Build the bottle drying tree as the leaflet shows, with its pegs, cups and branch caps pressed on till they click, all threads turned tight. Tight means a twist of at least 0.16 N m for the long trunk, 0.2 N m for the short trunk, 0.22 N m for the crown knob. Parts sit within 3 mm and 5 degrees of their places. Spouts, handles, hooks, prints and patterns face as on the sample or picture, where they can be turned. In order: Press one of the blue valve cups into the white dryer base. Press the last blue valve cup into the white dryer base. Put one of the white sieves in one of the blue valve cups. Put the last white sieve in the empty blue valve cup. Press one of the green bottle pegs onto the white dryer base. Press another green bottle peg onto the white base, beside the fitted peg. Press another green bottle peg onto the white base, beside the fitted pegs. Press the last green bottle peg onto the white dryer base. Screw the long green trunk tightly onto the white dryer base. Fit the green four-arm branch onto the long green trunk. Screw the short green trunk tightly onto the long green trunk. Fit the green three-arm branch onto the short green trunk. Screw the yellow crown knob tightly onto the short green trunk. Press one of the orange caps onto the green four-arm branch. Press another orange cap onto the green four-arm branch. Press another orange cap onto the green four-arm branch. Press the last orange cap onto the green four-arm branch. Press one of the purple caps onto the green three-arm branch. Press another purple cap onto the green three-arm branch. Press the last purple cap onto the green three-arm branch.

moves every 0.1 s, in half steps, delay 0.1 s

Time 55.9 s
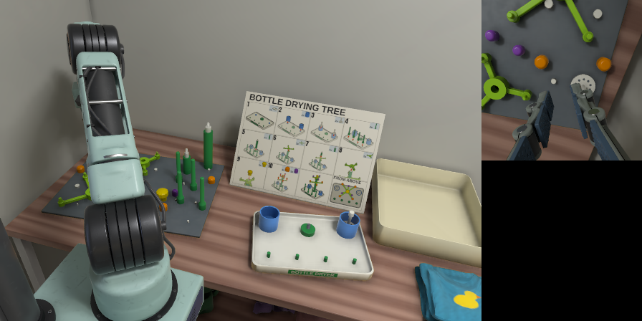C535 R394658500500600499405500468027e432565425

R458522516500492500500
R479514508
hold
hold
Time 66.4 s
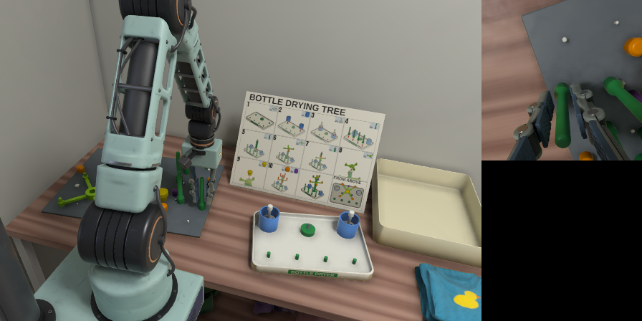C535 R481673454499600500402499519025e470533402

hold
R500500500502500499475
hold
hold
hold
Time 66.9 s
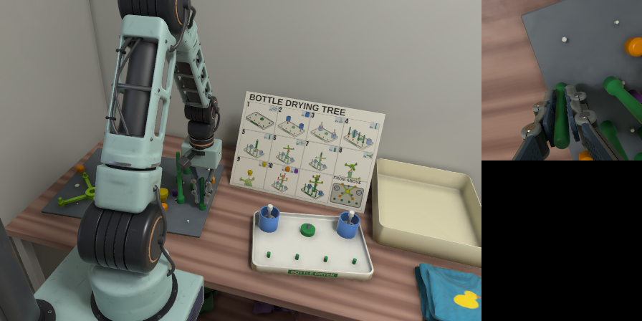C535 R481673454500600501402499519012e470533402

hold
hold
R500498500
R500484500
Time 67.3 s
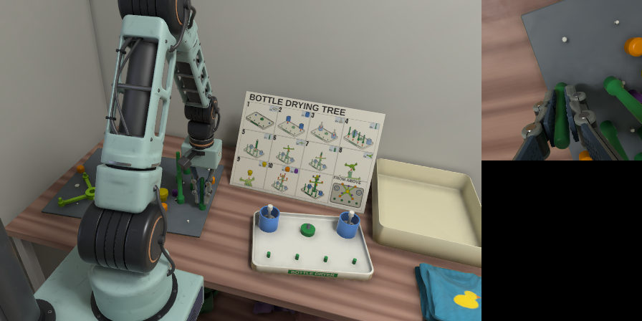C535 R481673454500600501402499519012e470533402

R502472496500502500500
R517476481497506499500
R536484462497512499500
R556488446498518501500
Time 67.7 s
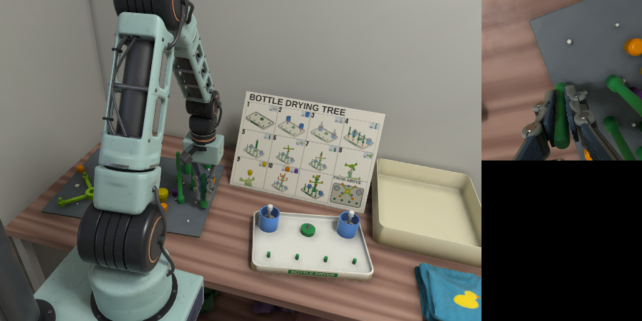C535 R485668450500600500403500524012e470530396

R568484434500522500500
R578482431500524500500
R581482433499524498500
R587484435497526499500
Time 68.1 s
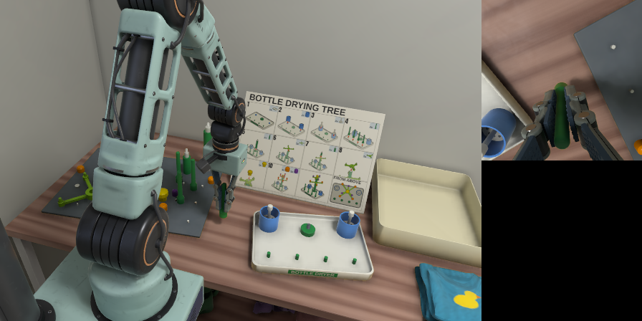C535 R502664435500600501409500541012e475526387

R587484439497526499500
R590484444499526498500
R593484449499526498500
R599488451500526500500
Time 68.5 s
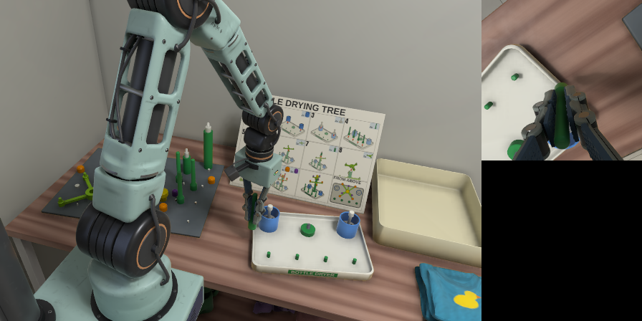C535 R522660422500600500419500558012e481525382

R599496455499526498500
R602500461499526498500
R603502467499526498500
R604504471499526498500
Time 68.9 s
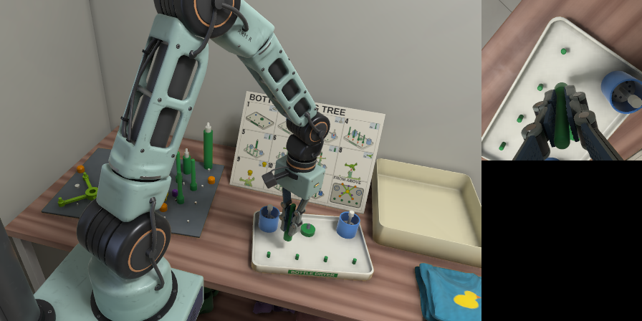C535 R545660414499600500432500573012e491529384

R606504475499526498500e552532525
R607502481499526498500
R606502486499524498500
R596504490501522497500
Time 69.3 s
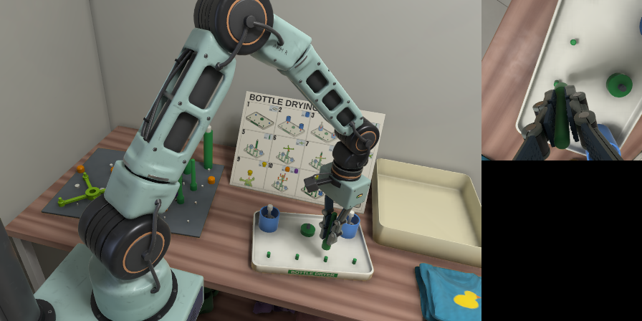C535 R568661409499600499447500585012e503537389

R583508495501518497500
R562510498501514497500
R546512499501510497500
R523508500
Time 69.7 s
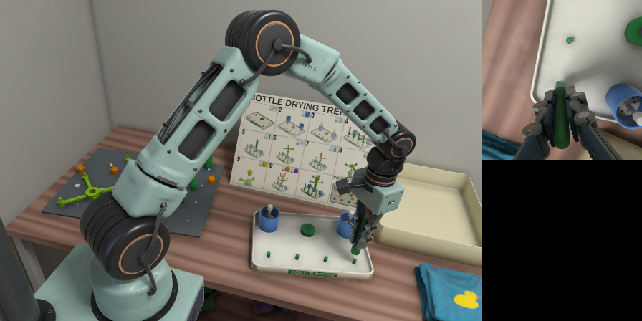C535 R583663408500600500458500591012e512545391

R507502500500502500500
hold
hold
R488508495502500499500
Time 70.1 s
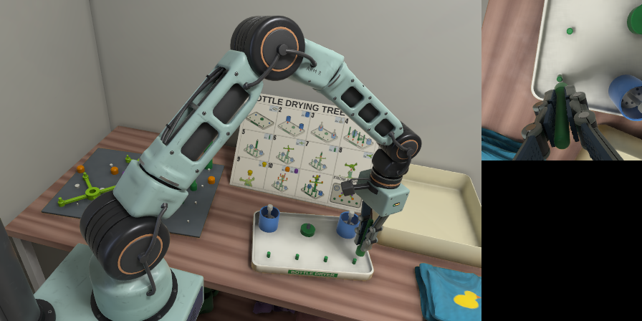C535 R584663408500600500459500591012e513545391

R481516491
R486518492
R496516498
R498516501
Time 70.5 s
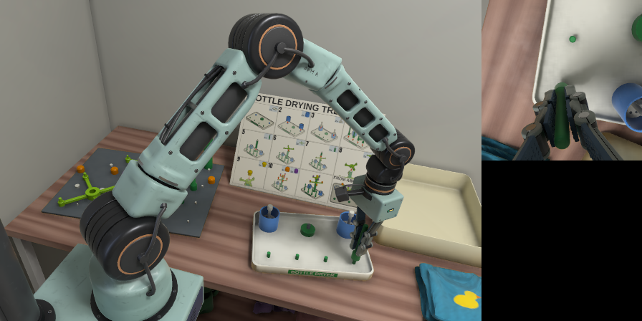C535 R581667407500600500459500591012e513545391

R500516500
R500524500
R500532500
R498536501
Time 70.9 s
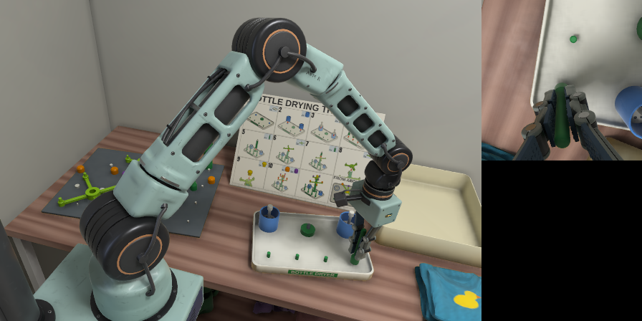C535 R582670407500600501459500591012e514546392

R497540499
R497534499
hold
hold
R498516501
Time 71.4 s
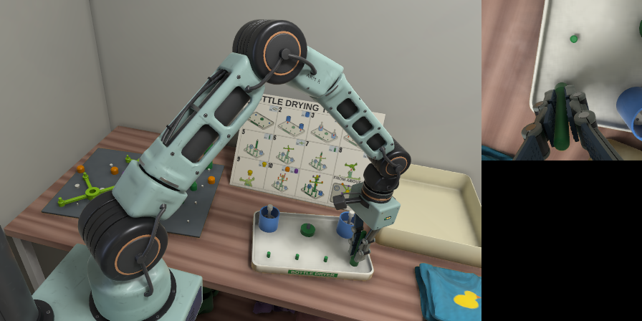C535 R582671407501600501459499591012e515547392

R498502501
R498498501
hold
hold
R500498500500500500513
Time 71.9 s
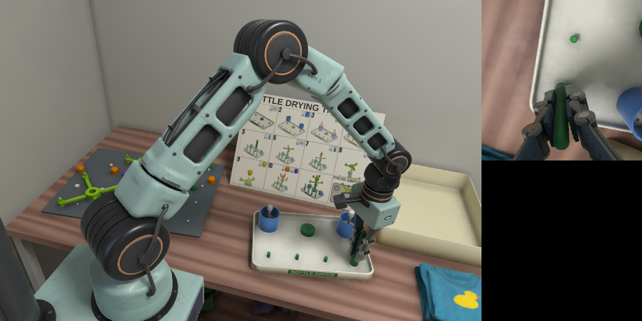C535 R582671407500600501459500591012e514547392

hold
hold
hold
hold
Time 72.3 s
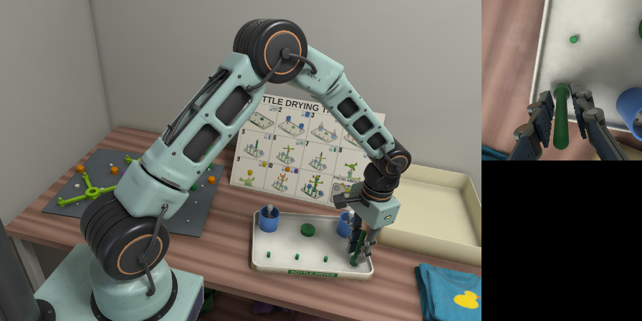C535 R582671407500600501459500591025e514546392

hold
R500486500
R500460500
R500430500498500501500
R498410501
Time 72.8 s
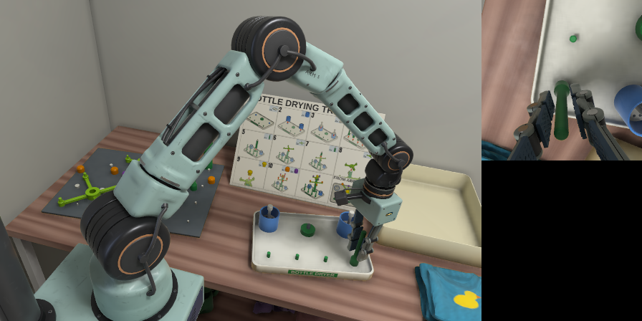C535 R582664407500600500459500591025e511543390

R493404504500498500500
R482404508500494500500
R456424519499488503500
R427452534499480503500
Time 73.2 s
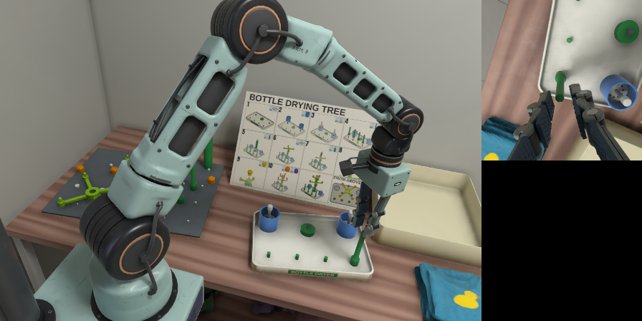C535 R579644408501600500456500590025e501534385

R407478543500474500500
R402496546500472500500
R399504546499472503500
R399508546499472503500
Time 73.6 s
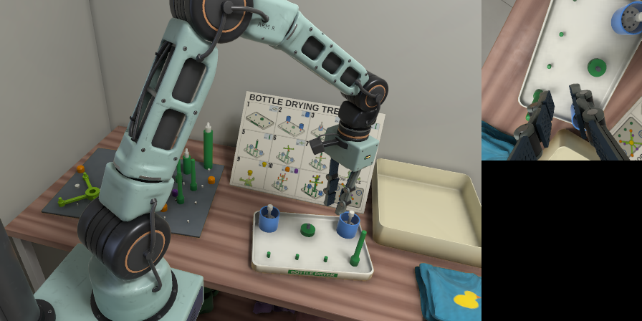C535 R558640418501600500439500579025e488527382

R397506547500472500500
R397506547501472502500
R399506546501474502500
R399506546499474503500
